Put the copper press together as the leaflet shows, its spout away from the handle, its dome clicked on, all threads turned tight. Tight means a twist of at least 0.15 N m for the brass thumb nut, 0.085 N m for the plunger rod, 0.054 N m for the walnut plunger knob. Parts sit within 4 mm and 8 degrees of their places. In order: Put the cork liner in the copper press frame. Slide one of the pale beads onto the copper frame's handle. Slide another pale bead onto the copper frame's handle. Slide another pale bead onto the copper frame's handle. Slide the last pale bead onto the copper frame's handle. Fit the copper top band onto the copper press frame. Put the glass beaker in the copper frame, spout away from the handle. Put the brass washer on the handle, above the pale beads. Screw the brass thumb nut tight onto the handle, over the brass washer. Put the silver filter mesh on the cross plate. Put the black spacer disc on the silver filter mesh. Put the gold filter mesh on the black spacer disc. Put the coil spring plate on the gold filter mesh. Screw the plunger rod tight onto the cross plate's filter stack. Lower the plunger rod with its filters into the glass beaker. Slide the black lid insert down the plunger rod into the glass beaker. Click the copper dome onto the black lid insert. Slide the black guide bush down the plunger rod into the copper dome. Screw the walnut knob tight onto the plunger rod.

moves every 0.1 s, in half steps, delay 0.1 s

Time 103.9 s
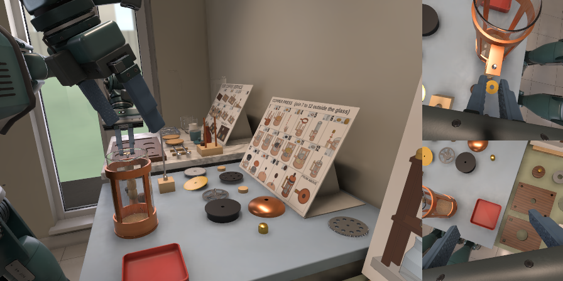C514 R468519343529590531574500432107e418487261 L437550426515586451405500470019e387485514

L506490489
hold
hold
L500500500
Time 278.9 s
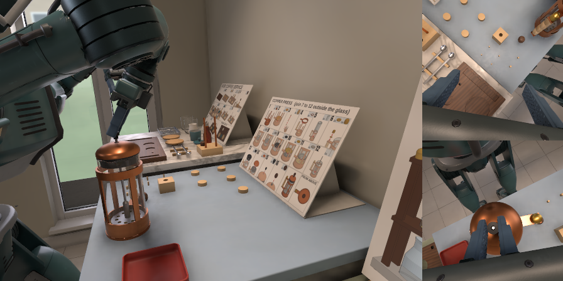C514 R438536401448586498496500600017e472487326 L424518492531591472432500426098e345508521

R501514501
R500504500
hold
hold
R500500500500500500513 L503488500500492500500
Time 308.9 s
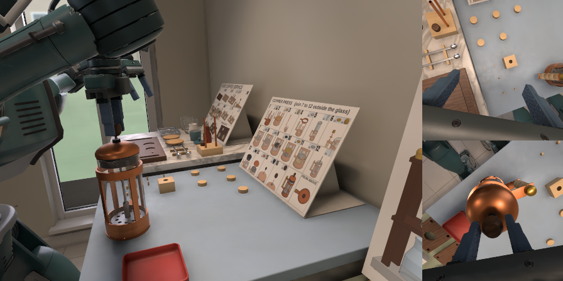C514 R439533401500600500488500599039e472485333 L439518482541591491478500402098e358500523

R500500500499380499500e509530510
R500500500499380499500
R500500500499382499500e504516507
R500502500499382499500e500502503
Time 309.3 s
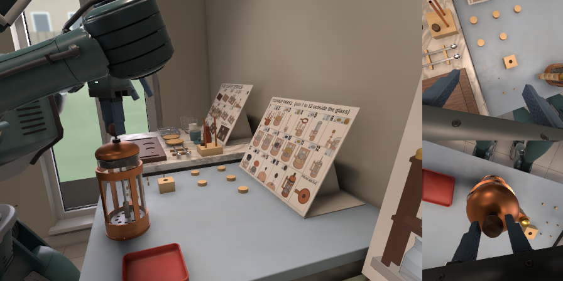C514 R439533401500600500415500552039e474491335 L439518482541591491478500402098e358500523

R499500501499380499500
R499500501497390500471
R500500500499432501500e502516509
R500500500500474500500
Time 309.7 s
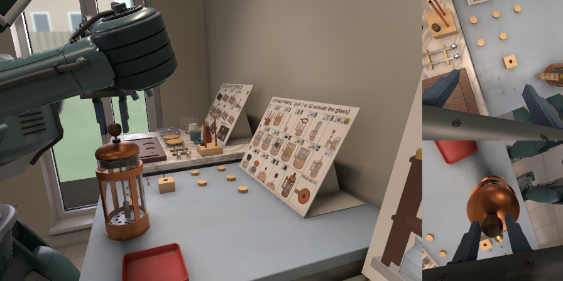C514 R439533401500600499404500473030e475494337 L439518482541591491478500402098e358500523

hold
hold
hold
R500504500500552500500
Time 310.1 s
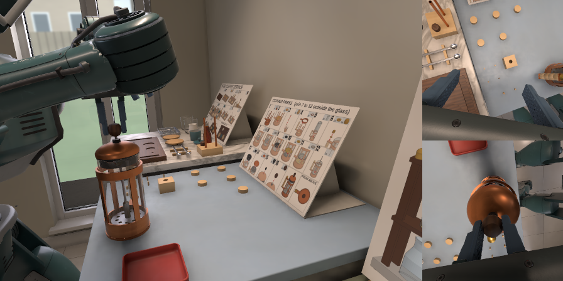C514 R439533401500600500405500468029e475494337 L439518482541591491478500402098e358500523

R500508500501600501500e495476488
R500508500501618501500e492468486
R501508499501620501500
R501508499501620501500
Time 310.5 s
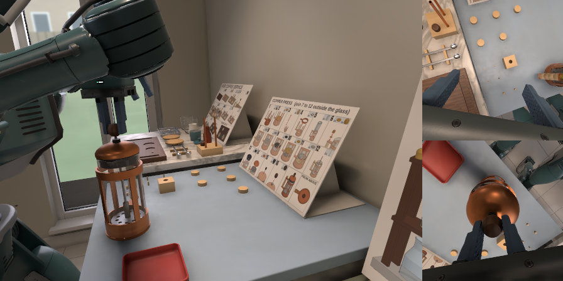C514 R439533401500600500412500547029e473488334 L438518482541591491478500402098e358500523

R501508499501620501500
R500508500501620501500e489468488
R499508499501620501500e486466488
R499508499501620501500e486468488
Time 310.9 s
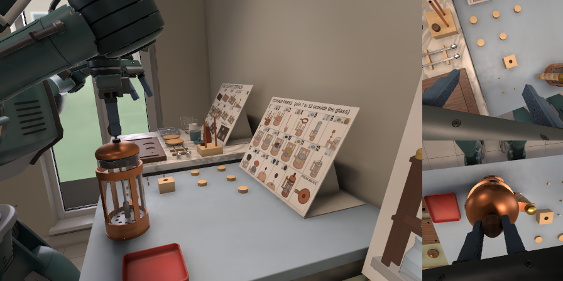C514 R439533401500600500492500600029e471481332 L438518482541591491478500402098e358500523

R499508499501620501500e486470491
R499508499501622501500e486468491
R499508499501622501500e483466491
R499508499501620501500e482466492
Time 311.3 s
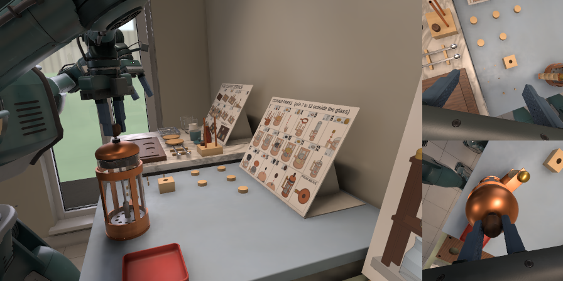C514 R439533401500600500573500568029e467473331 L438518482541591491478500402098e358500523

R499508501501620501500e480466496
R499508501501620501500e478464496
R497508500501620501500e476462498
R499508499501620501500e475462499
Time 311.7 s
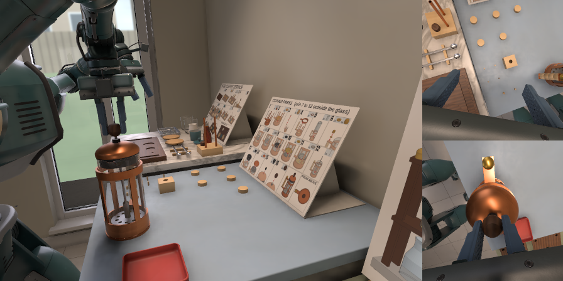C514 R439533401500600500599500485029e462465330 L438518482541591491478500402098e358500523

R499508499501620501500e470460500
R497508500501620501500
R499508501501620501500
R499508501501620501500
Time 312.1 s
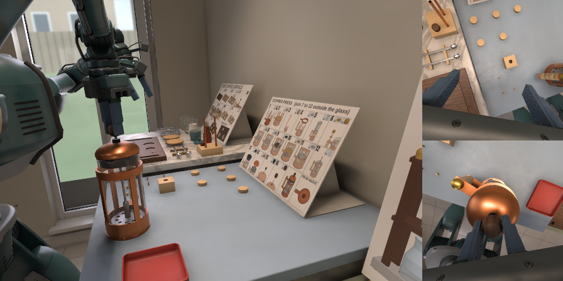C514 R439533401501600500550500414029e455456330 L438518482541591491478500402098e358500523

R499508501500620503500e456458511
R497508500500620503500
R499508501501620501500
R500508500501620501500
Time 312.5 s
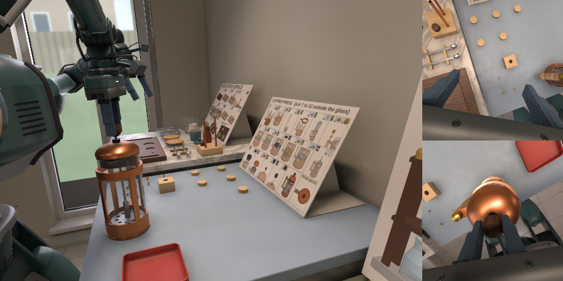C514 R439533401501600500475500403029e445447332 L438518482541591491478500402098e358500523

R500508500501612501510
R500508500501570501500
R500504500500526500500
hold
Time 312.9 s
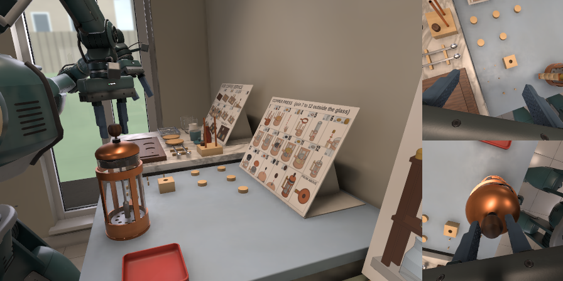C514 R439534401500600500429500430039e438443335 L439518482541591491478500402098e358500523

R500498500500492500500
R500488500500452500500
R500476500500410500500
R500476500500392500500
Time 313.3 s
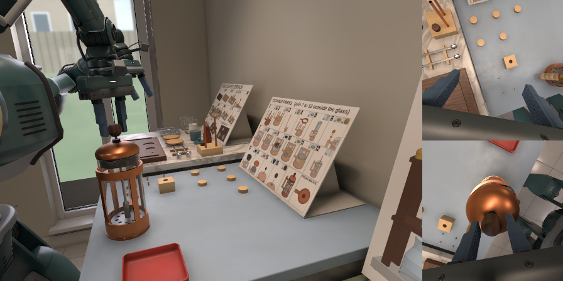C514 R439531401500600500457500410039e443446332 L439518482541591491478500402098e358500523

R500480500499386499500e542532483
R501488499499386499500e540532490
R500496497499388499500e541538492
R500502497500388500500
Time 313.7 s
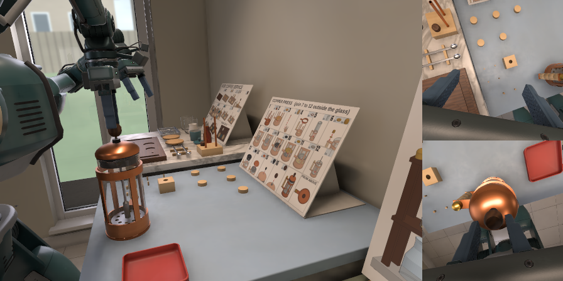C514 R439528401501600500540500408039e452453329 L439518482541591491478500402098e358500523

R500502500499386501500
R500500500499386499500e534536501
R501500499499386499500
R501500499499386499500
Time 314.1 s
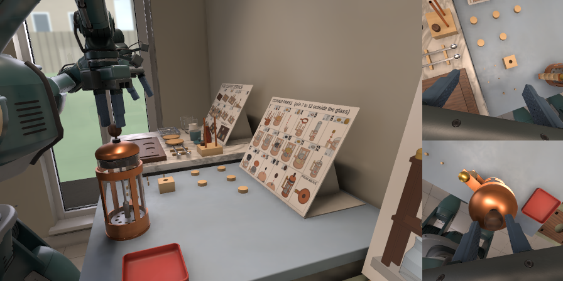C514 R439529401500600500598500481039e460462329 L438518482541591491478500402098e358500523

R503500500500386500500e525538501
R501500501500388500500
R500500500499388499500
R500502500499388499500
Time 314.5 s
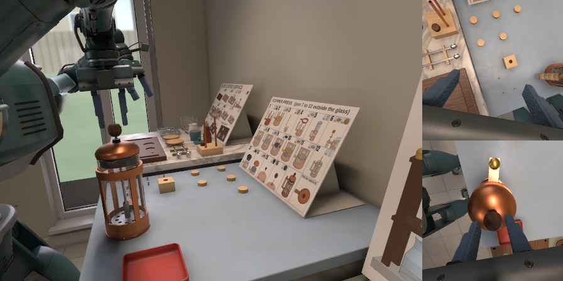C514 R439528401500600501585500552039e466471330 L439518482541591491478500402098e358500523

R500502500499386499500e519534509
R500500500499386499500
R500500500497386500500
R501502501497386500500e515534511
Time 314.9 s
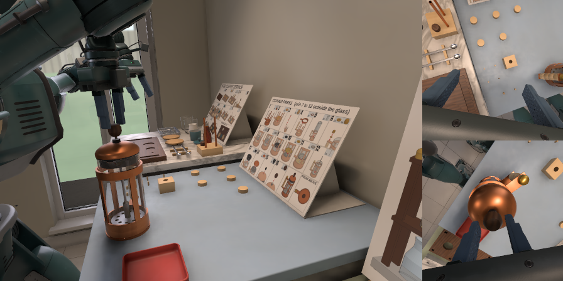C514 R439529401500600500516500599039e470479332 L439518482541591491478500402098e358500523

R501500501500386500500
R501500501500388500500
R500500500499388499500e511530515
R500500500499386499500
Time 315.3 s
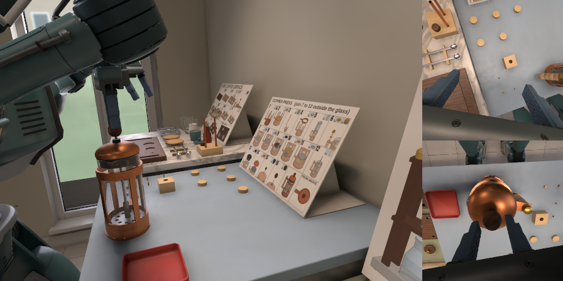C514 R439528401500600500428500570039e473486334 L439518482541591491478500402098e358500523

R499500501499386499500e503508506
R499502501499386499500e500500503
R500500500499394499488
R500500500500434500500
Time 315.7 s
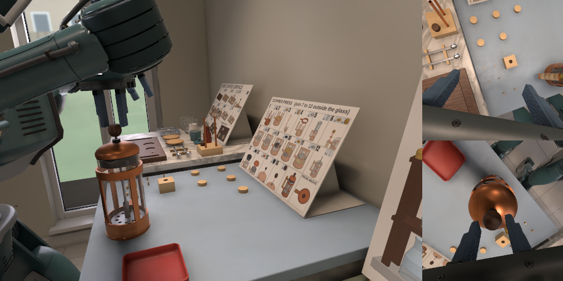C514 R439529401500600500400500498033e473489336 L438518482541591491478500402098e358500523

R500500500500476500500
hold
R500500500500502500497
R500502500500502500500
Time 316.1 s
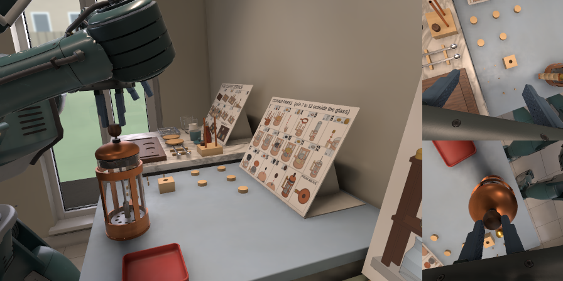C514 R439528401500600500400500494026e474490336 L438518482541591491478500402098e358500523

hold
hold
R500508500500500500493
R500512500500508500490
R501520499499550501500
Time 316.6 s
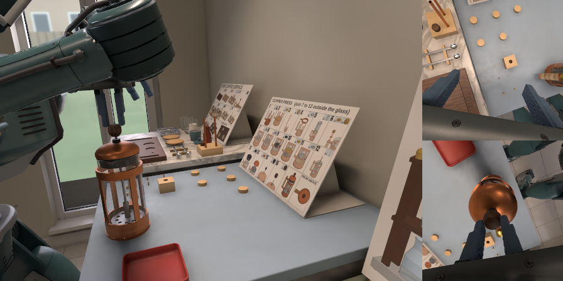C514 R439528401500600501400500496023e474490336 L438518482541591491478500402098e358500523

R501526499499594501500e496484487
R501526499500616503500e492476486
R501526499500620503490e492478488
R501528499500620503500e492480488
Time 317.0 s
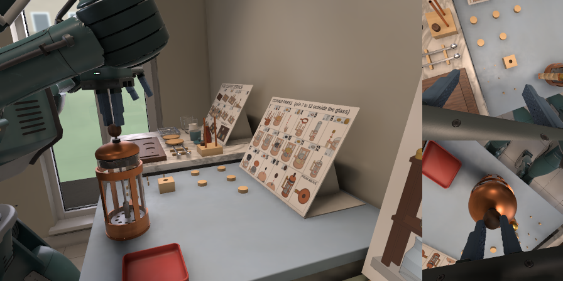C514 R439528401501600501426500568023e472483334 L438518482541591491478500402098e358500523

R500528497500620503500e492480488
R499528499501620504500e491478490
R499528499501620504500e489478488
R499528499501620504500e488476490
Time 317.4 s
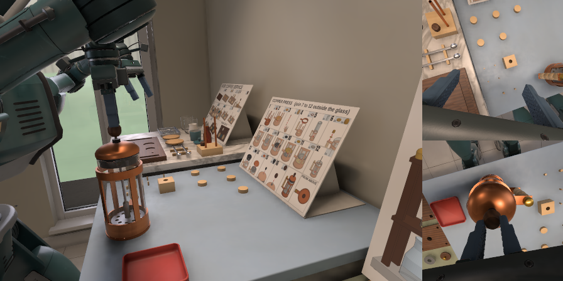C514 R439528401501600501506499600023e468476331 L438518482541591491478500402098e358500523

R500528497500620503500
R500528497500622503500
R499528499500622503500e483472496
R499528499500620503500e479466498
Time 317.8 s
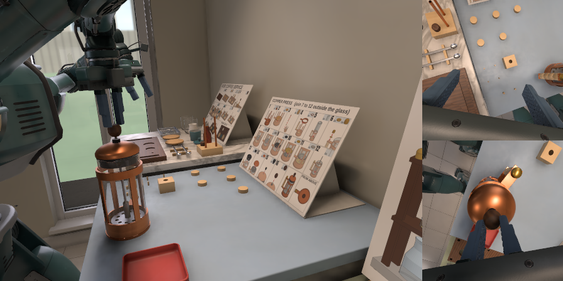C514 R439528401500600501575499566023e464469329 L438518482541591491478500402098e358500523

R499528499500620503500e477466499
R499528499500620503500
R499528499498614504500
R500528497497572503500
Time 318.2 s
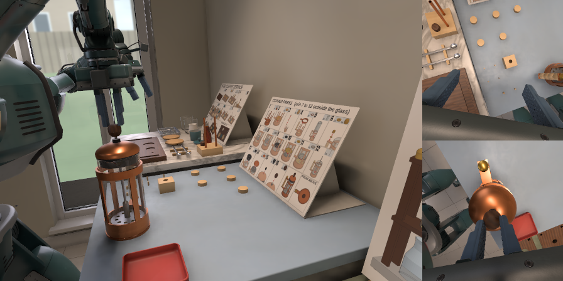C514 R439528401501600502599499484023e458460329 L438518482541591491478500402098e358500523

R500528497499528501500
hold
hold
R500528497497538503500
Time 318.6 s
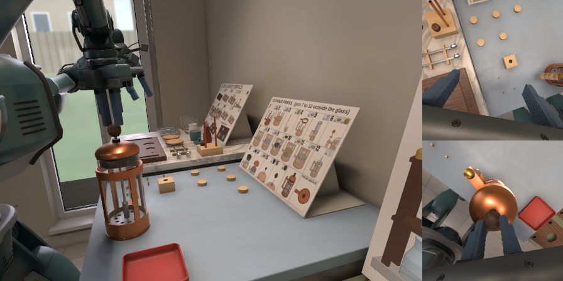C514 R439528401501600502593500464023e457459328 L438518482541591491478500402098e358500523

R502528496497566503500e484480509
R500528497497550503500
hold
hold
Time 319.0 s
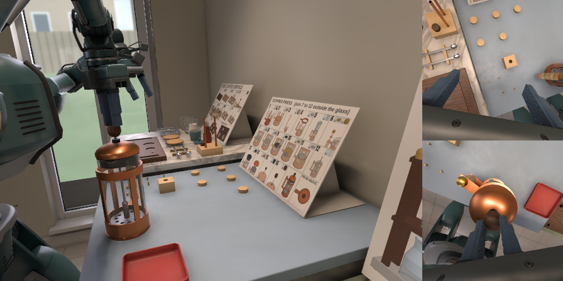C514 R439528401501600501578500437022e454456329 L438518482541591491478500402098e358500523

hold
R500530497499552501500
R500530497500600503500
R500530497498618504500e461464514
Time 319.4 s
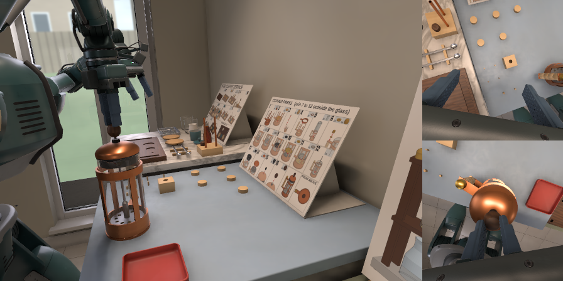C514 R439528401502600501559500420022e451453329 L438518482541591491478500402098e358500523

R499530499498612504500
R500530497500572503500
R500530497499528501500
hold
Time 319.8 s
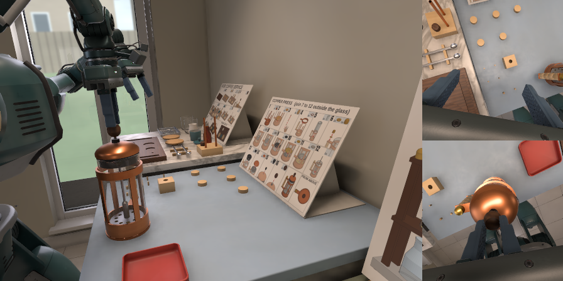C514 R439528401501600501500501400022e445447330 L438518482541591491478500402098e358500523

hold
hold
R500530497498552504500
R500530497498602504500
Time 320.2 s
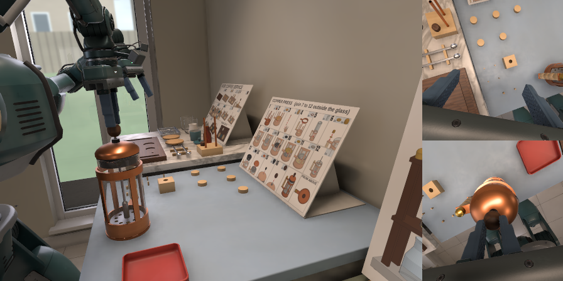C514 R439528401501600501496501400022e443446330 L438518482541591491478500402098e358500523

R500530497500620503500e468478521
R500530497499612501500e472482523
R500530497498572504500e482488522
R500530497497528503500e496498517
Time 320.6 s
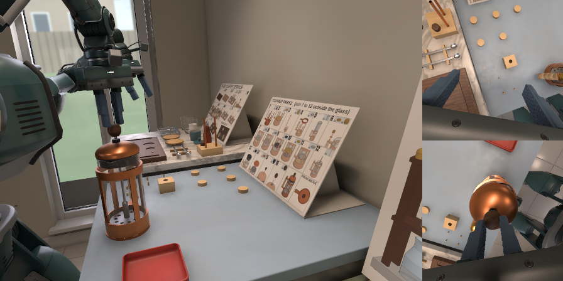C514 R439528401501600501423501436023e436441333 L438518482541591491478500402098e358500523

Re504504513
hold
R499528496497502503516
R499520496
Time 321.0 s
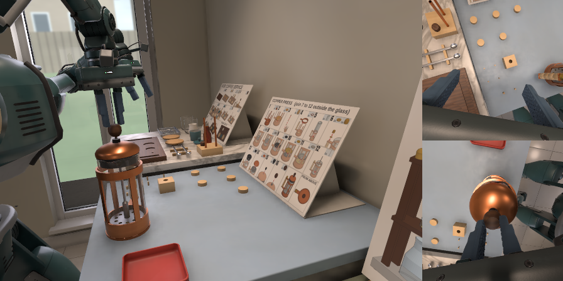C514 R439528401501600500422501437022e435441333 L438518482541591491478500402098e358500523

R499510496497494503500
R500494500501452501500
R500494500501408499500
R501500499500388500500
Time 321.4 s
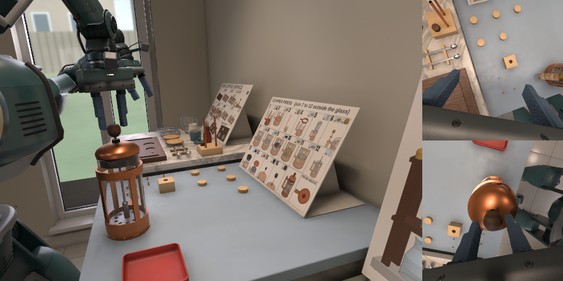C514 R439529401500600500440500420038e441445331 L438518482541591491478500402098e358500523

R500500500500384500500
R500500500499382499500
R500502497499382499500e543536496
R501502499500384500500
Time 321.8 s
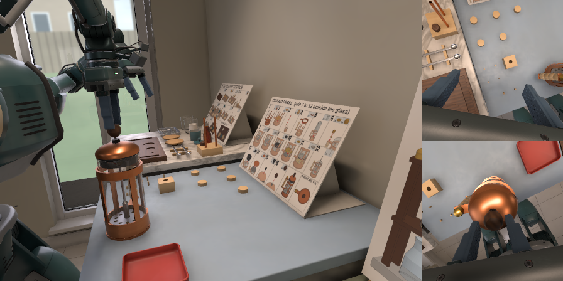C514 R439529401500600500524500403038e452453329 L439518482541591491478500402098e358500523

R501502499500382500500
R501500499499382499500
R500500500499382499500e530538503
R500502500499384499500
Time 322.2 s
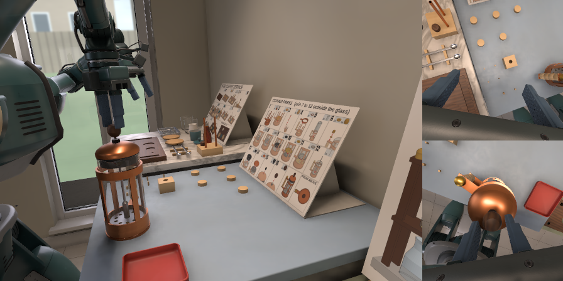C514 R439529400500600500590500457038e460463329 L439518482541591491478500402098e358500523

R501502499500392500488
R503502500500432500500
R501500501500476500500
R499500501
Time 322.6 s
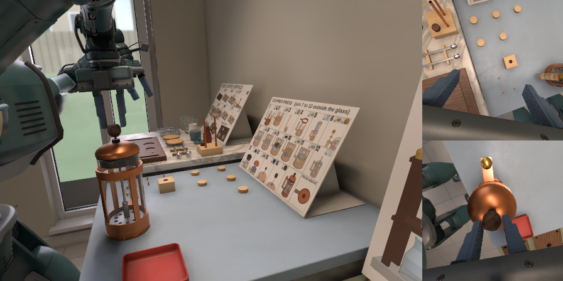C514 R440529401500600501598500519028e464468329 L439518482541591491478500402098e358500523

R499502499500500500497
hold
R500504500500500500491
R500508500
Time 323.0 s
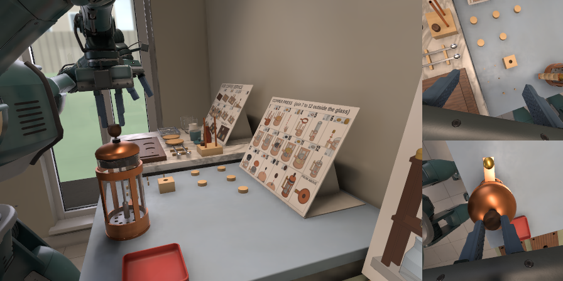C514 R439528401500600501598499520023e464468329 L438518482541591491478500402098e358500523

R500518500499508501490
R501528499499540501496e493490504
R501534499499576501500e486478505
R500534497497566503500
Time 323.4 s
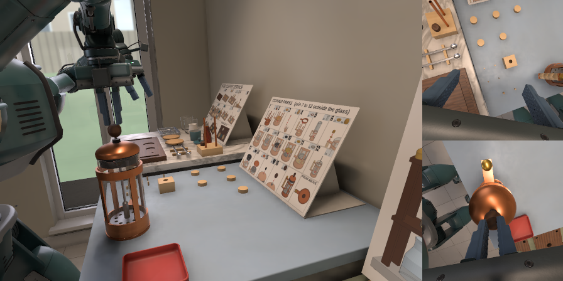C514 R439527401501600502600499491016e461464329 L438518482541591491478500402098e358500523

R503500500500466500500
hold
hold
hold
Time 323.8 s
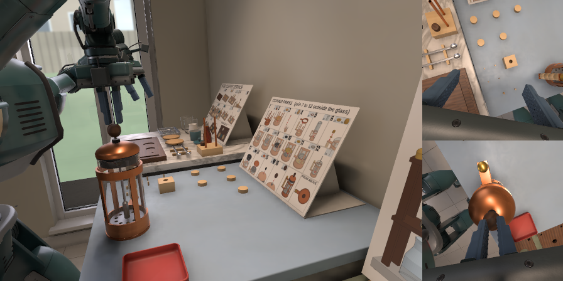C514 R440527401500600502600499506015e463466328 L439518482541591491478500402098e358500523

hold
R500504500499500501526
hold
hold
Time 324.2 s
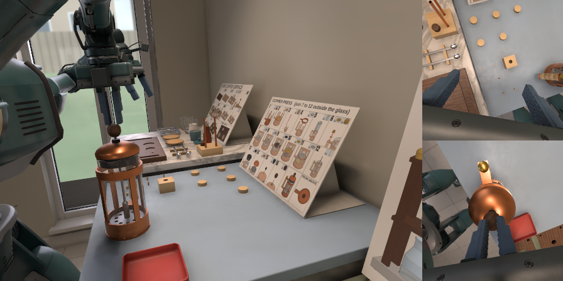C514 R439528401500600502600500507026e463467329 L439518482541591491478500402098e358500523

hold
hold
hold
hold
R500510497
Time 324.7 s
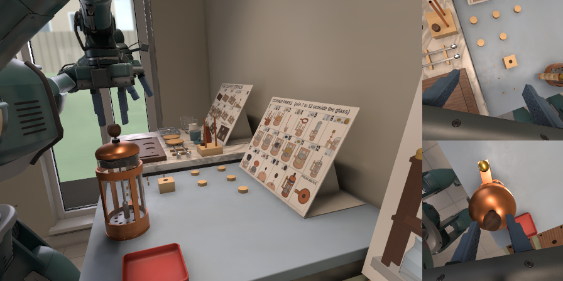C514 R439528401500600502600500507041e463466329 L439518482541591491478500402098e358500523

R499522496497500500500
R499526496
R499524499497500500500
R499516499
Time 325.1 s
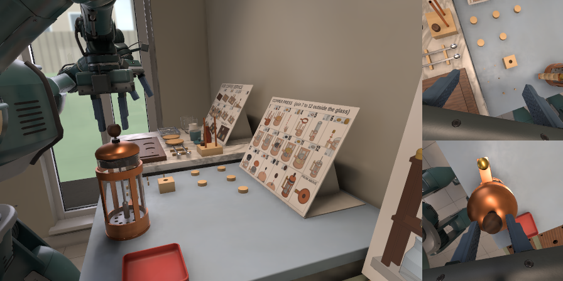C514 R439532400500600500600500507041e464468330 L439518482541591491478500402098e358500523

hold
hold
R501500499500500500469
hold
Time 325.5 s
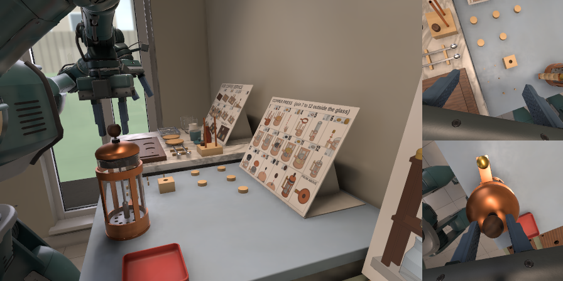C514 R439533400500600500600500507039e464468330 L439518482541591491478500402098e358500523

R500500500
hold
hold
R500506500
R500512500500502500500
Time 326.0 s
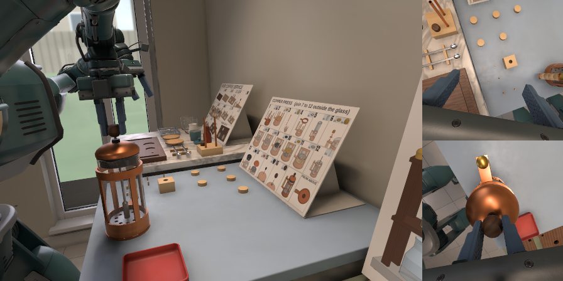C514 R439533400500600500600500507029e464468330 L439518482541591491478500402098e358500523

R500514500500518500500
R500514500499536501500
R501514499499546501500e490486501
R501514499500546500500e489484500
